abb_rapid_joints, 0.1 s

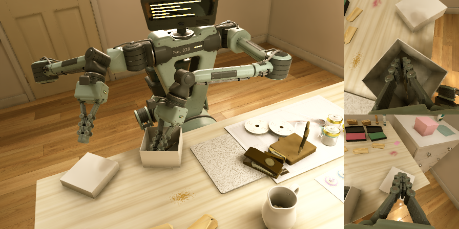R joints 95 102 -69 139 -118 89 66, 440 -469 137, 65 -42 -64, -54 -84 0, 0. L joints 90 0 -82 93 -106 65 27, 482 -278 33, 22 -54 -81, -93 -37 0, 8. Torso joints 175. Camera 1090 -404 609, -78 24 -58, 36 93 -9
T_ROB_R: MoveAbsJ [94.7,101.9,-68.9,139.5,-118.0,88.7,66.4], vmax, fine, tool0;
T_ROB_R: g_MoveTo 0.0;
T_ROB_L: MoveAbsJ [89.8,-0.5,-82.2,92.8,-105.6,65.4,27.5], vmax, fine, tool0;
T_ROB_L: g_MoveTo 8.0;
Set_torso [175.0];

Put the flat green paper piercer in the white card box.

T_ROB_R: g_MoveTo 0.2;
T_ROB_L: MoveAbsJ [89.2,-0.4,-82.8,93.0,-106.4,64.9,27.6], vmax, fine, tool0;
T_ROB_L: g_MoveTo 18.1;
